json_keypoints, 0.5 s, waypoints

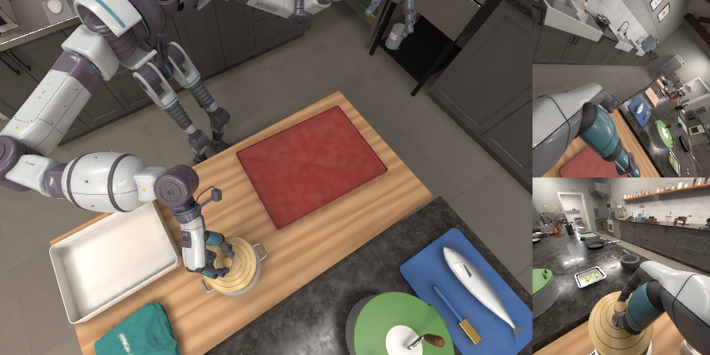R 774 -533 251, 54 15 -83, 32 -95 3, 11, tips 23 35 153, 25 77 155, 9 56 79. L 753 321 429, 31 -90 -32, -87 -40 29, 119, tips 21 14 152, 30 -130 154, 6 -130 154. Base. Camera 897 -517 996, -23 31 -92, 81 59 0
{"right": {"points": [709.9, -551.5, 350.7, 769.2, -518.6, 250.6, 779.1, -547.7, 251.6], "thumb": [22.6, 35.2, 152.6], "index": [24.5, 76.7, 154.7], "middle": [8.7, 55.9, 79.0]}, "left": {"points": [715.5, 428.7, 467.3, 692.7, 293.0, 449.7, 813.0, 349.2, 408.8], "thumb": [21.4, 13.5, 151.9], "index": [29.9, -129.6, 153.6], "middle": [5.8, -130.1, 154.5]}, "base": [0.0, 0.0, 0.000]}

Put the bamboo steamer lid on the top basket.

{"right": {"points": [709.7, -551.4, 339.2, 770.9, -523.5, 239.4, 777.4, -542.4, 240.0], "thumb": [25.0, 51.2, 148.6], "index": [26.2, 61.7, 150.0], "middle": [8.7, 56.0, 79.0]}, "left": {"points": [715.1, 428.5, 467.4, 692.2, 292.9, 449.9, 812.6, 349.1, 409.1], "thumb": [21.3, 13.5, 151.9]}, "base": [-0.1, -0.1, 0.000]}
